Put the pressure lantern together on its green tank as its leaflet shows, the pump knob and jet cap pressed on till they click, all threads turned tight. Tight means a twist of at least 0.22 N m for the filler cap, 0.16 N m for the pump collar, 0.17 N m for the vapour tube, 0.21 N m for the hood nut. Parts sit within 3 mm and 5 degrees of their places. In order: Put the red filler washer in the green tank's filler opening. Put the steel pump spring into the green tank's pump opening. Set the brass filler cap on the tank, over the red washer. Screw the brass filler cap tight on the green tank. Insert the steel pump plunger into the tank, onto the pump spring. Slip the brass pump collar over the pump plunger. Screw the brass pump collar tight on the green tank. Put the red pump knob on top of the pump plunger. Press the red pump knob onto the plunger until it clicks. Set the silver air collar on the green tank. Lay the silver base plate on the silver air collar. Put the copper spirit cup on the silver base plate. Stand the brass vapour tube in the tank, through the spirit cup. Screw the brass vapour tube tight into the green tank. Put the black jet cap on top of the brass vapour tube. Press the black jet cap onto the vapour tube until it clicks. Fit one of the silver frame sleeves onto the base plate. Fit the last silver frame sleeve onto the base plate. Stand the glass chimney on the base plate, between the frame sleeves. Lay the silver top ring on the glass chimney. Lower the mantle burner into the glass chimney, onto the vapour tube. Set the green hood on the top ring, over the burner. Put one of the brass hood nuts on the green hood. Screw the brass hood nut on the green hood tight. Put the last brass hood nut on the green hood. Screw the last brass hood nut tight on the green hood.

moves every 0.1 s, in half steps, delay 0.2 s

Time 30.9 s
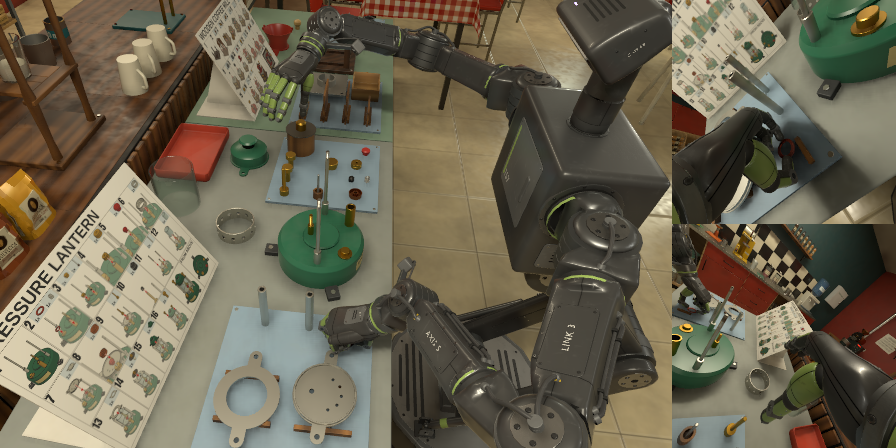C545 R478639476482592466457462418096t515488623i521606624m504606625r487607622l472604602e562625536 L512700368500600500598500478015t517475607i518434608m506456564r490458558l478459552e561626295

L502474502
L504470506500498500500
L507468509
L512468519500496500500
L514470529500494502500
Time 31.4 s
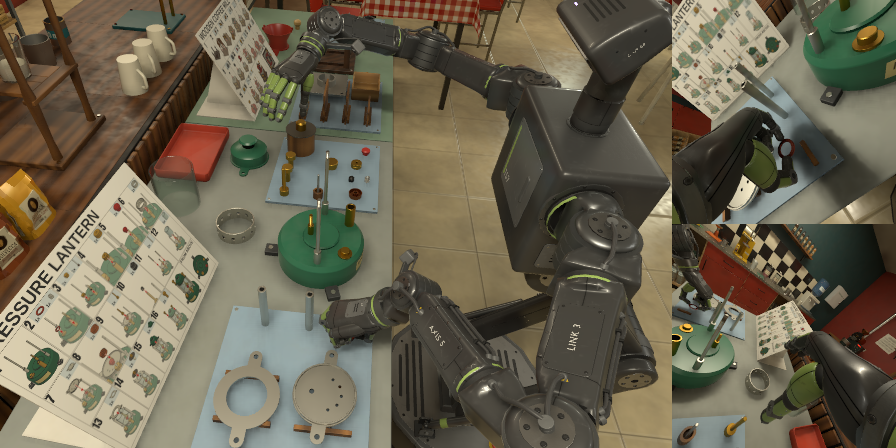C545 R478639476482592466457462418096t515488623i521606624m504606625r487607622l472604602e562625536 L512694369500600500598500478015t517475607i518434608m506456564r490458558l478459552e562624294

L517476535500494500500
L517480539500492500500
L519480540498492500500e449492536
L519482540498492500500e449492536
L516482541500492502500e451496540
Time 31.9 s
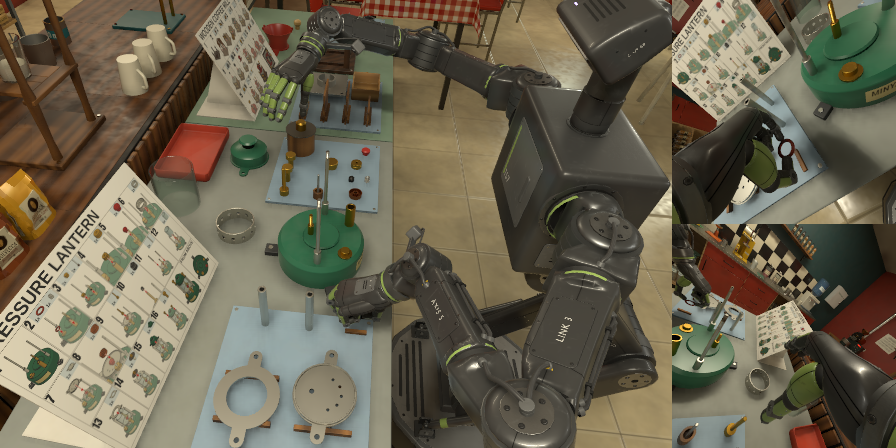C545 R478639476482592466457462418096t515488623i521606624m504606625r487607622l472604602e562625536 L516687377499600500599501484015t517475607i518434608m506456564r490458558l478459552e555623298

L514482541500492502500e452498544
L510480541500492500500e452496550
L506480542500492500500e452492554
L500480542498492500500
L496480543498492500500
